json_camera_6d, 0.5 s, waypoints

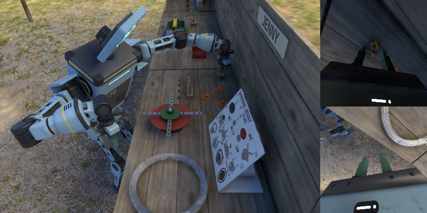R -212 159 1060, 8 78 62, 64 43 -63, 34. L 458 -248 1718, 9 78 62, 37 55 -75, 42. Base. Camera 1811, -8 -78 -62
{"right": {"position": [-0.212, 0.159, 1.060], "rotation": [0.761, -0.448, 0.469, 0.643, 0.431, -0.633], "gripper": 0.034}, "left": {"position": [0.458, -0.248, 1.718], "rotation": [0.925, -0.292, 0.242, 0.369, 0.550, -0.749], "gripper": 0.042}, "base": [0.000, 0.000, 0.000]}

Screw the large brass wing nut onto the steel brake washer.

{"right": {"position": [-0.212, 0.160, 1.060], "rotation": [0.761, -0.448, 0.469, 0.643, 0.431, -0.633], "gripper": 0.034}, "left": {"position": [0.463, -0.220, 1.737], "rotation": [0.926, -0.285, 0.247, 0.369, 0.547, -0.751], "gripper": 0.042}, "base": [0.000, 0.000, 0.000]}
